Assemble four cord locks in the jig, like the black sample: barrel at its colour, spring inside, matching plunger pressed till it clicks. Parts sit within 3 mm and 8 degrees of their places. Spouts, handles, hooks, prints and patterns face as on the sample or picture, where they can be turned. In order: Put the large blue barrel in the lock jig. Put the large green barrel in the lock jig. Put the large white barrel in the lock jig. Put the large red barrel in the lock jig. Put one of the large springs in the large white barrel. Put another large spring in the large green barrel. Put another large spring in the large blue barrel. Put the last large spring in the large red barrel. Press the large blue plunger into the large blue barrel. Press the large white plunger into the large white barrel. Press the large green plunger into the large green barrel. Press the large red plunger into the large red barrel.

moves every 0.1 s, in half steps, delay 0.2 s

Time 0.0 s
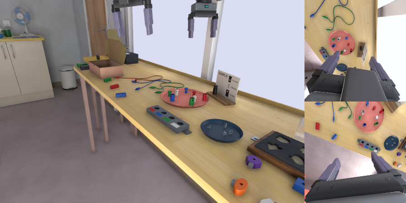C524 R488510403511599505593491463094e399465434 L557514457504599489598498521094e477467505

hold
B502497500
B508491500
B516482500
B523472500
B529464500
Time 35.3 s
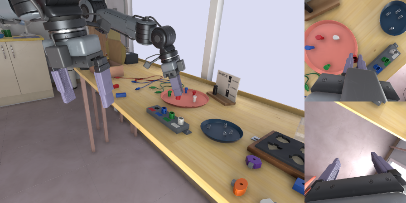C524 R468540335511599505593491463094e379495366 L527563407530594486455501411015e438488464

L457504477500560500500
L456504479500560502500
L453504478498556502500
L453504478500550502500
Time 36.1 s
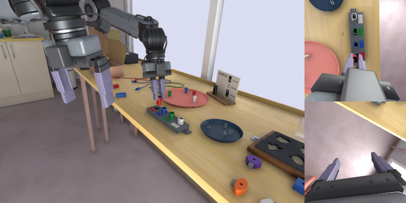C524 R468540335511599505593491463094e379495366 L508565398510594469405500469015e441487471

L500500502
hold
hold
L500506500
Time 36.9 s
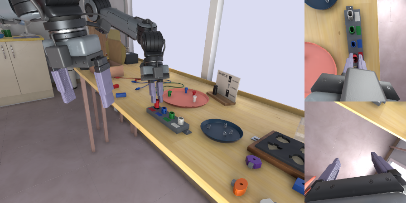C524 R468540335511599505593491463094e379495366 L508568398510595469405500469015e442487471

L500514500
L500512500
L500508500
hold
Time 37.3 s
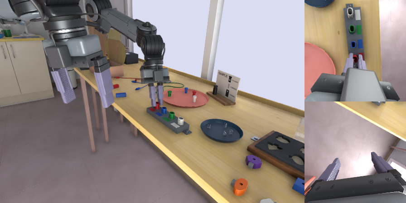C524 R468540335511599505593491463094e379495366 L508571398510594469405500469015e443487471

hold
L500502500500500500510
L500502500500500500507
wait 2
L500500500
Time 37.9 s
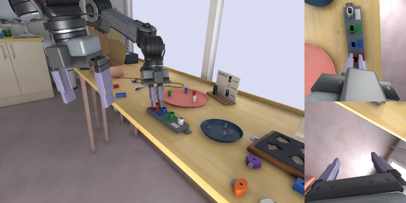C524 R468540335511599505593491463094e379495366 L508571398510594469405500469026e443487471

hold
hold
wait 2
L500484500
L504466497
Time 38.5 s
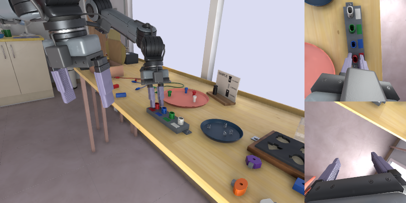C524 R468540335511599505593491463094e379495366 L508571398510594469405500469022e443487471

L518450487500496500500
L540442473500492500500
L563462454498488500500
L579490443498484500500
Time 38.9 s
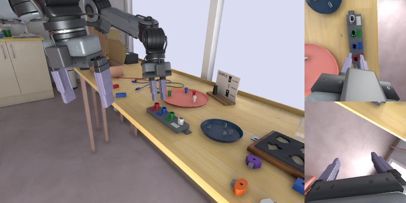C524 R468540336511599505593491463094e379495366 L512561395511594469406500466022e443489467

L585506440500482500500
L585514442500482498500
L583520443498484498500
L580520447498484498500
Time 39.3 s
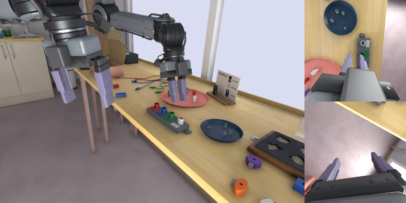C524 R468540335511599505593491463094e379495366 L533562380516594470412500453022e457495454

L567516454500486498500
L551512465500490498500
L533512478
L518512487500498500500
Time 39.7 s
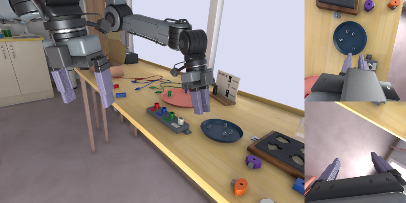C524 R468540335511599505593491463094e379495366 L546565371519594471416500445022e470496445

hold
hold
hold
hold
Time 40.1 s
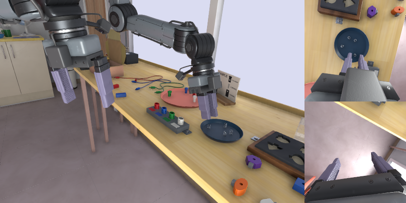C524 R468540335511599505593491463094e379495366 L548567369519594471417500444022e473496444

L501512496
L505522491
L506526491
L505526493500500500484
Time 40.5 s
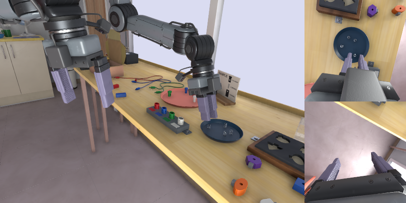C524 R468540335511599505593491463094e379495366 L548569369519594471417500444022e474496443

L505518495
L504508497
L500502498
hold
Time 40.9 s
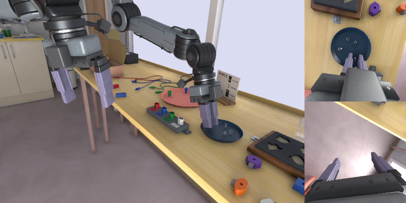C524 R468540335511599505593491463094e379495366 L549573367519594471417500444008e477496442

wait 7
L500502502
hold
hold
L498502500
L498500500
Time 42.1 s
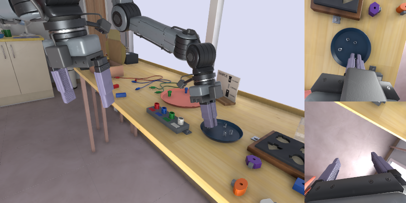C524 R468540335511599505593491463094e379495366 L549573367520594471417500444007e477496442

L498490500
L494478501
L470468503
L446464506
L430470508
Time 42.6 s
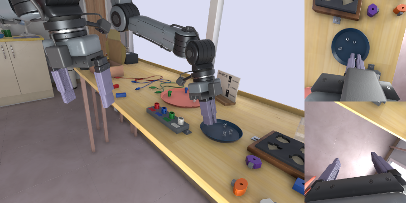C524 R469540335511599505593491463094e379495366 L546569368520594471417500444007e473496444

L428476509
L438482507
L450488505
L470498503
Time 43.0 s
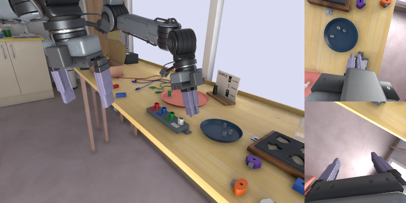C524 R468540335511599505593492463094e379495366 L531563370519594471417500444007e462495451

L484504501
hold
hold
L500502500
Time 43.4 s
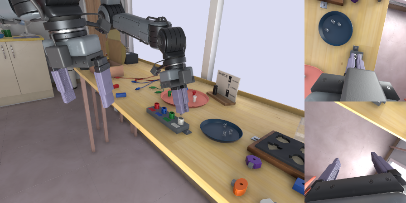C524 R468540335511599505593491463094e379495366 L527563370519594471417500444007e460495454

hold
hold
L500506500
L502512500
L502514500
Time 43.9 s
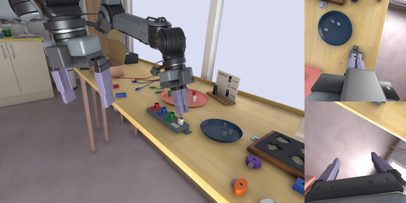C524 R468540335511599505593491463094e379495366 L527563370519594471417500444007e460495454

L500512500
L500510500
L500508500
hold
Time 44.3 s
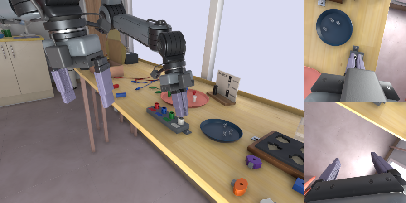C524 R468540335511599505593491463094e379495366 L527566370519594471417500444007e461495454

L500502500
hold
hold
L500500500500500500513
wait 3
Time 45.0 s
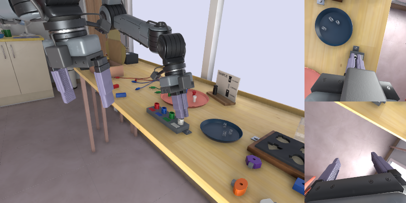C524 R468540335511599505593491463094e379495366 L527567370519594471417500444007e461495454

hold
hold
hold
hold
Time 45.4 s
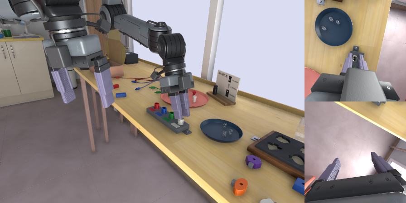C524 R468540335511599505593491463094e379495366 L527567370519594471417500444020e461495454

L506490497500496500500
L515484495500492500500
L543488488500478500500
L568496484500462500500
L582500481500452500500
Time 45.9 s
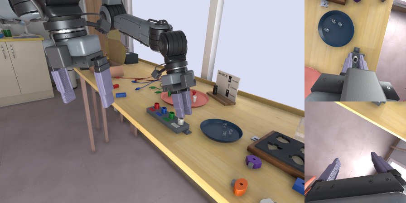C524 R468540336511599505593491463094e379495366 L531565369522594473422500437020e463495451

L584502481500448500500
L582502481500450498500
L578502482500452498500
L565502486500460498500
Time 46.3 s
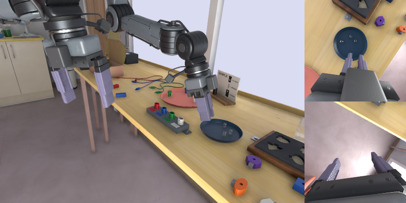C524 R468540335511599505593491463094e379495366 L552566364531594484455499411020e473496440

L549502489500472500500
L532506494502486500500
L517506495
L506506499500500500500
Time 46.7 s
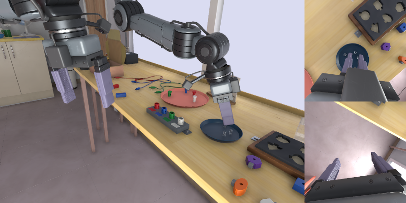C524 R468540335511599505593491463094e379495366 L561566362534594490472500404020e482495431

hold
hold
hold
L502510498
L505520495
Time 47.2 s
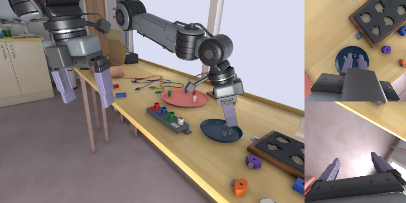C524 R468540335511599505593491463094e379495366 L562567362534594490472500404020e482494431

L507526495
L508526497500500500486
L506516499
L504508499
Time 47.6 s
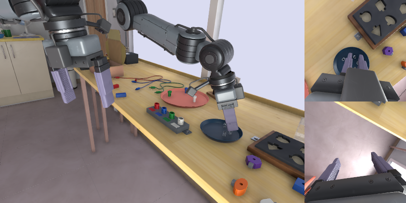C524 R468540335511599505593491463094e379495366 L563572361534594490472500404020e484494428

hold
hold
hold
hold
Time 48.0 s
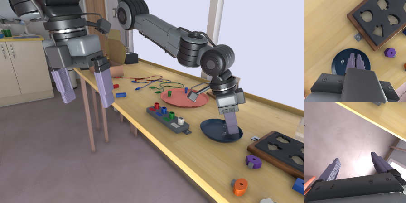C524 R468540335511599505593491463094e379495366 L564573361534594490472500404007e485494427

hold
L496486503
L487472506500504500500
L462470517500516500500
L437476525500530500500
L426484531500536500500
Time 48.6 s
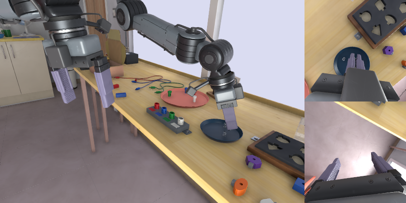C524 R469540335511599505593491463094e379495366 L560568362533593488467500406007e481495432

L424488532500536500500
L424488530500538502500
L424488532500538502500
L424490532500536500500
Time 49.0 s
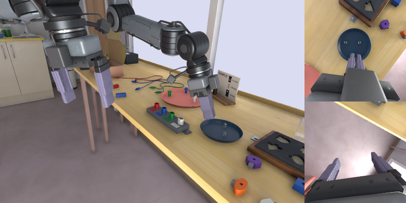C524 R468540335511599505593492463094e379495366 L543565369528594479441500419007e468496446

L424490532500536500500
L430490529500532502500
L441494525498526502500
L460500515498516500500
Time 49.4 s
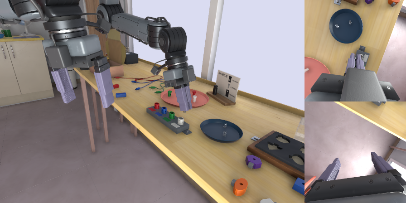C524 R468540335511599505593492463094e379495366 L527562377522594473422500438007e456494457

L477506510500506500500
L492506503
hold
hold
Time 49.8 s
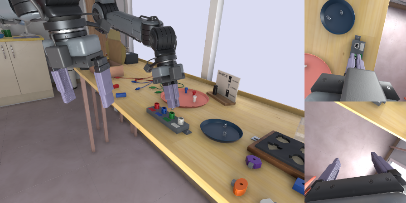C524 R468540335511599505593491463094e379495366 L521563379520594471417500444007e452492461

hold
L500506500
L500512500
L500514500
L500514500
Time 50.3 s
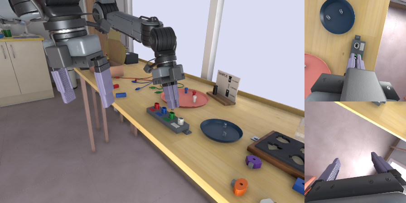C524 R468540335511599505593491463094e379495366 L521564379519594471417499444007e453493461

L500512500
L500508500
hold
hold
